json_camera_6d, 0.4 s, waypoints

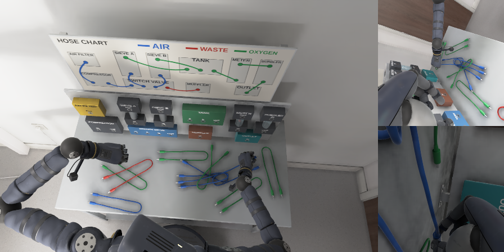R 333 169 1463, 72 -10 69, -47 -80 37, 1, tips 14 35 124, 16 58 126, 6 44 70, -10 40 62, -21 39 56. L -275 120 1125, 13 1 99, -95 -27 13, 14, tips 15 -26 125, 15 -67 125, 6 -44 74, -10 -40 66, -21 -39 60. Base. Camera 1442, -1 -42 -91
{"right": {"position": [0.333, 0.169, 1.463], "rotation": [-0.517, 0.587, 0.622, -0.468, -0.803, 0.369], "gripper": 0.001, "thumb": [0.014, 0.035, 0.124], "index": [0.016, 0.058, 0.126], "middle": [0.006, 0.044, 0.070], "ring": [-0.010, 0.040, 0.062], "little": [-0.021, 0.039, 0.056]}, "left": {"position": [-0.275, 0.120, 1.125], "rotation": [-0.270, 0.963, 0.023, -0.954, -0.270, 0.128], "gripper": 0.014, "thumb": [0.015, -0.026, 0.125], "index": [0.015, -0.067, 0.125], "middle": [0.006, -0.044, 0.074], "ring": [-0.010, -0.040, 0.066], "little": [-0.021, -0.039, 0.060]}, "base": [0.000, 0.000, 0.000]}

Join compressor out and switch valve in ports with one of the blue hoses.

{"right": {"position": [0.317, 0.132, 1.371], "rotation": [-0.481, 0.626, 0.614, -0.540, -0.763, 0.355], "gripper": 0.000, "thumb": [0.018, 0.051, 0.118], "index": [0.019, 0.041, 0.120], "middle": [0.006, 0.044, 0.065], "ring": [-0.010, 0.040, 0.058], "little": [-0.021, 0.040, 0.053]}, "left": {"position": [-0.275, 0.120, 1.125], "rotation": [-0.270, 0.963, 0.023, -0.954, -0.270, 0.128], "gripper": 0.014, "thumb": [0.015, -0.027, 0.124], "index": [0.015, -0.068, 0.125], "middle": [0.006, -0.044, 0.074], "ring": [-0.010, -0.040, 0.066], "little": [-0.021, -0.039, 0.060]}, "base": [0.000, 0.000, 0.000]}
